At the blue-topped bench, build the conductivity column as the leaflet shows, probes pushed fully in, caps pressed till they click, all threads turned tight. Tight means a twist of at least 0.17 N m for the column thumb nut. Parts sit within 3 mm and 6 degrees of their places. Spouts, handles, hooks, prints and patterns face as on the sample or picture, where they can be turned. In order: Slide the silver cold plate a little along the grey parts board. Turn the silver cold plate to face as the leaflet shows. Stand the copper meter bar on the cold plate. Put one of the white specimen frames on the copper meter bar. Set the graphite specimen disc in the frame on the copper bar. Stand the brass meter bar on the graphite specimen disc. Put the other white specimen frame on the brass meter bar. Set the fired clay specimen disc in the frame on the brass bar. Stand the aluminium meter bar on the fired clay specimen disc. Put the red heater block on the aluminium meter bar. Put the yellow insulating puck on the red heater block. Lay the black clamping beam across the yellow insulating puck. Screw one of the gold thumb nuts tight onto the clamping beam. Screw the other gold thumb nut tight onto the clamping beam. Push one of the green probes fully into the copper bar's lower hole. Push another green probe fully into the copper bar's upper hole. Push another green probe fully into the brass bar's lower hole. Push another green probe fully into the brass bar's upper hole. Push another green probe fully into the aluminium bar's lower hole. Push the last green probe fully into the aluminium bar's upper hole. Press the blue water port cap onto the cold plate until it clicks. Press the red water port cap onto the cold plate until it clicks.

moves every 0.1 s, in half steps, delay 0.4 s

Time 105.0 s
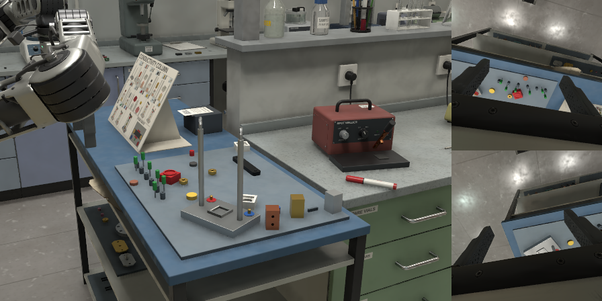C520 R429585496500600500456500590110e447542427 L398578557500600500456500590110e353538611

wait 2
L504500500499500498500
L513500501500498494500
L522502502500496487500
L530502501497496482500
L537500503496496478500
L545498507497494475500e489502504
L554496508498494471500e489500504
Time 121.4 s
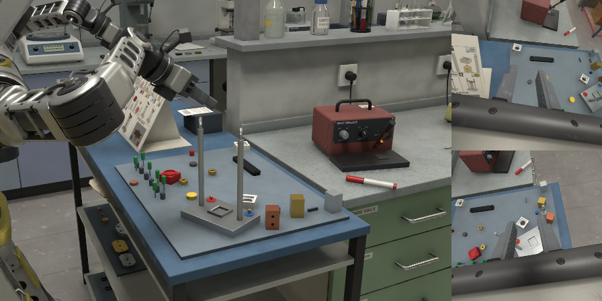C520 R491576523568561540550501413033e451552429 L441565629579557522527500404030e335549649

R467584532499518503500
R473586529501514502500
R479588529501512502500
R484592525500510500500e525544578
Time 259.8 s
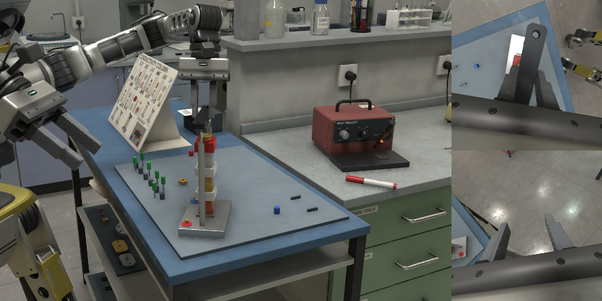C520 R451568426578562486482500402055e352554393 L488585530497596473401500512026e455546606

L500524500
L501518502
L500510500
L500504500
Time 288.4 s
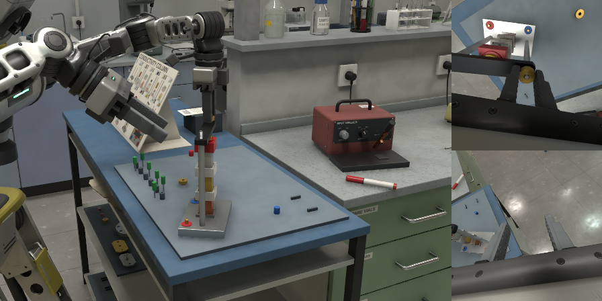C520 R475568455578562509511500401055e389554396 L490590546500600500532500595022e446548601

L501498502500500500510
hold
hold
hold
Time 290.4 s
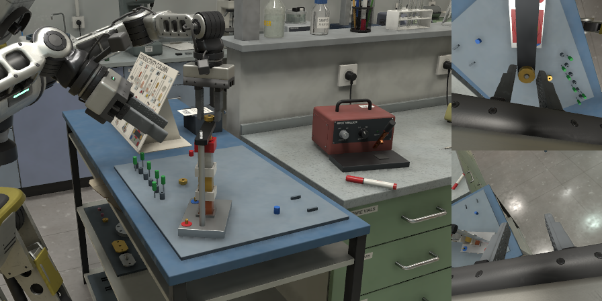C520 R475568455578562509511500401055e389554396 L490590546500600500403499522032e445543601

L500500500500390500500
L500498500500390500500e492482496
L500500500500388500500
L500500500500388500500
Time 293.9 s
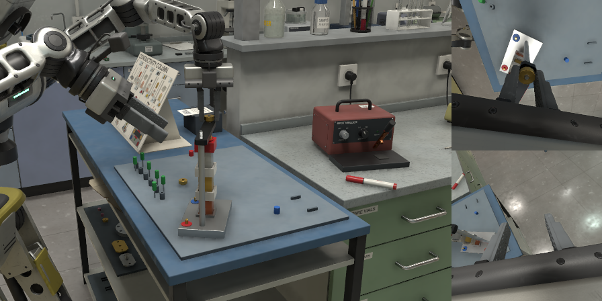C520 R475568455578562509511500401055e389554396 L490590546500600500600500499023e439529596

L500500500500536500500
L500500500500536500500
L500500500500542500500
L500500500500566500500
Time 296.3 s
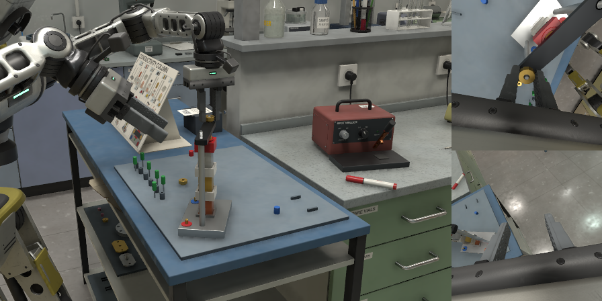C520 R475568455578562509511500401055e389554396 L490590546500600500408500462023e444541601

L501500502500552500500
L501500502500538500500
L500500500500500500500
hold
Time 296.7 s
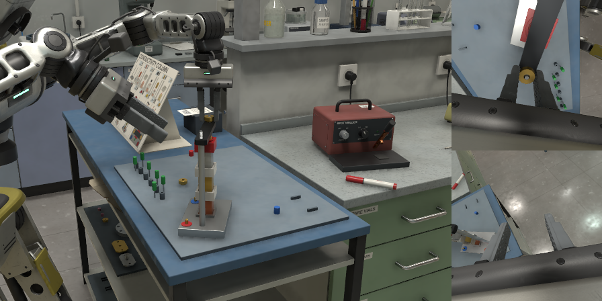C520 R475568455578562509511500401055e389554396 L490591546500600500401500512022e445543601

hold
hold
hold
L500500500500504500500
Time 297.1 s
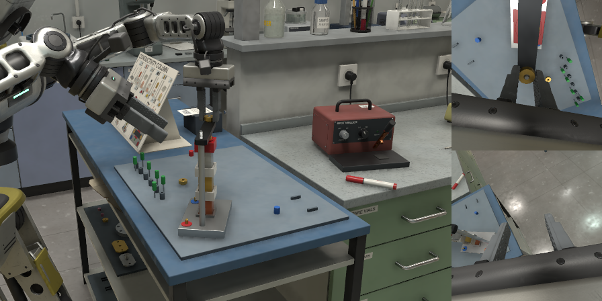C520 R475568455578562509511500401055e389554396 L490591546500600500403500526022e445544601

L500500500500522500500
L500500500500540500500
L500500500500532500500
hold
hold
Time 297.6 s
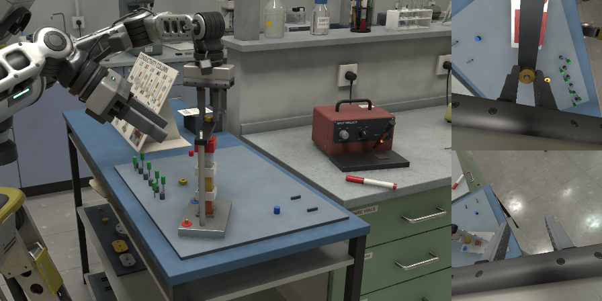C520 R475568455578562509511500401055e389554396 L490591546500600500404500528022e445544601

L500500500500542500500
L500500500500582500500
L500500500500598500500
L500500500500600500500
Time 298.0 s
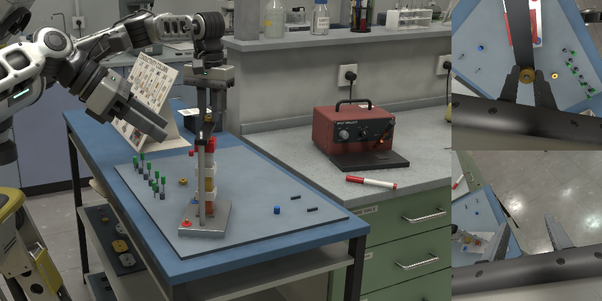C520 R475568455578562509511500401055e389554396 L490591546500600500410500544022e445545601

L500500500500602500500e502504499
L500500500500602500500
L500500500500602500500
L500500500500602500500
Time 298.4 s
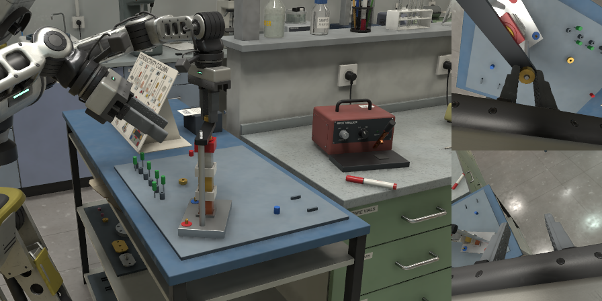C520 R475568455578562509511500401055e389554396 L490591546500600500449500586022e446547601

L500500500500600500500
L500500500500594500500
L500500500500560500500
hold
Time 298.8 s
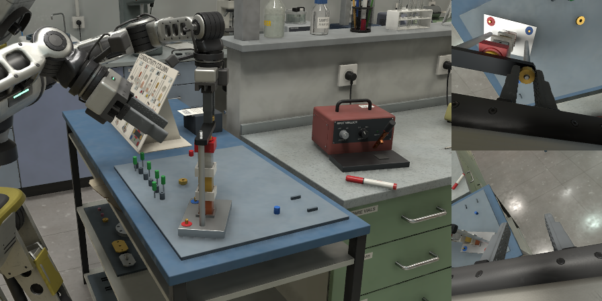C520 R475568455578562509511500401055e389554396 L490591546500600500521500598022e446548601

hold
hold
L500500500500500500510
hold
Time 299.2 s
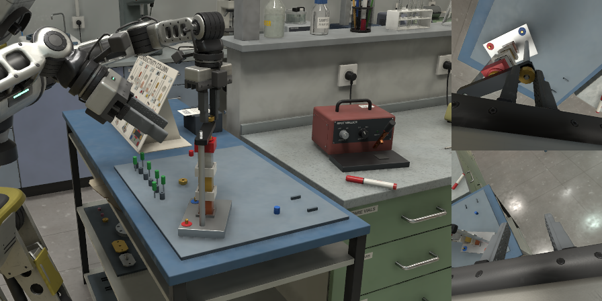C520 R475568455578562509511500401055e389554396 L490591546500600500569500573022e447550601

hold
hold
L500500500500476500500
L500500500500436500500e497488499
L500500500500406500500
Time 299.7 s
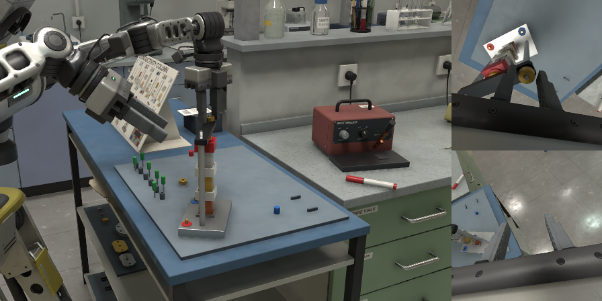C520 R475568455578562509511500401055e389554396 L490591546500600500569500572032e447550601

L500498500500396500500
L500500500500394500500
L500500500500394500500
L500500500500394500500
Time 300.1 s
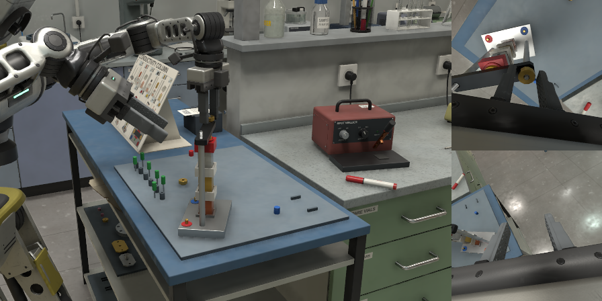C520 R475568455578562509511500401055e389554396 L490591546500600500544500590032e446549601

L500500500500394500500
L500500500500394500500e496484500
L500500500500394500500
L500498500500394500500
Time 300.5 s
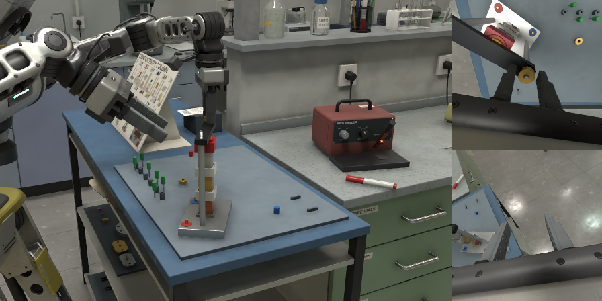C520 R475568455578562509511500401055e389554396 L490591546500600500467500595032e446548601

L500500500500394500500
L500500500500394500500
L499500498500394500500
L499500498499394498500e495484498
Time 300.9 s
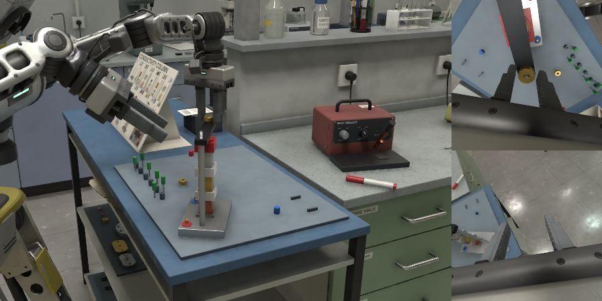C520 R475568455578562509511500401055e389554396 L490591546499600500410499544032e445545601

L500500500499394498500
L500500500500396500500
L501500502500396500500
L500500500500394500500
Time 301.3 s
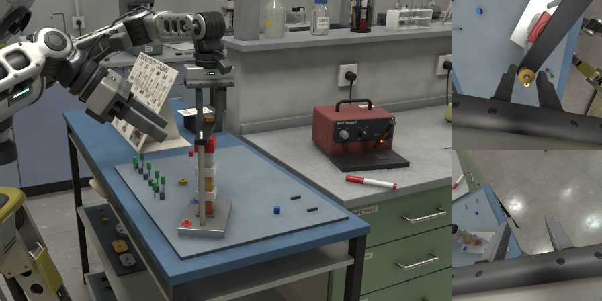C520 R475568455578562509511500401055e389554396 L490591546499600500406499467032e445543601

L500498500500394500500e492482496
L500500500500394500500
L500500500500394500500
L500500500500394500500
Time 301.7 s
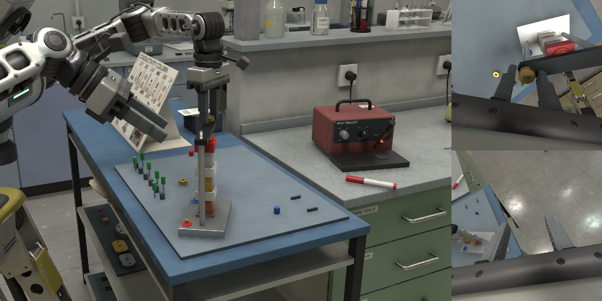C520 R475568455578562509511500401055e389554396 L490591546500600500456500410032e443540601

L502500499500394500500
L500500500499394498500e492480495
L500500500500394500500
L500500500500394500500
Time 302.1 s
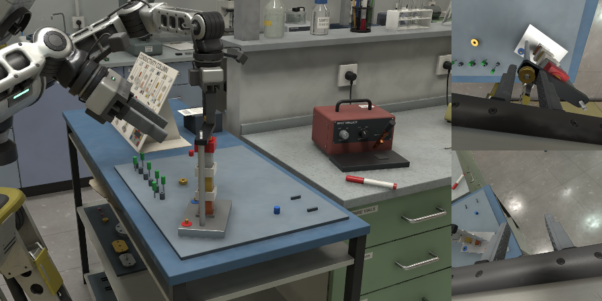C520 R475568455578562509511500401055e389554396 L490591546500600500532500405032e442537600

L500500500500394500500
L500500500500394500500
L500500500500396500500
L500500500500418500500
